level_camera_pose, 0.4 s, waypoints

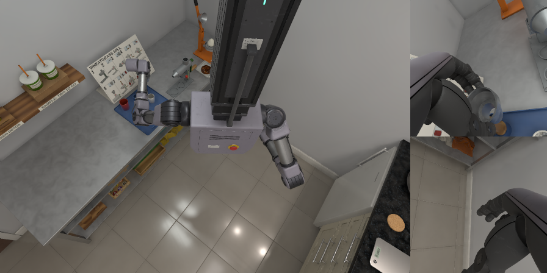R 525 1419 748, 36 92 -14, -26 25 93, 96, tips 15 -12 123, 26 105 124, 5 106 125, -16 106 122, -40 102 103. L -309 1271 1114, -1 100 0, -23 0 -97, 51, tips 15 -15 124, 23 -80 125, 5 -81 125, -12 -41 57, -28 -39 51. Base. Camera 1475, 6 88 46, 100 -7 0
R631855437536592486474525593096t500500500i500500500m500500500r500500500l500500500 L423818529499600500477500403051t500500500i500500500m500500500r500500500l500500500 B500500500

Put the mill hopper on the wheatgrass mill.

R631855437535593486473524593096 L445803540500600500453500412036t502471493i499516497m500516496r500499499l500499500
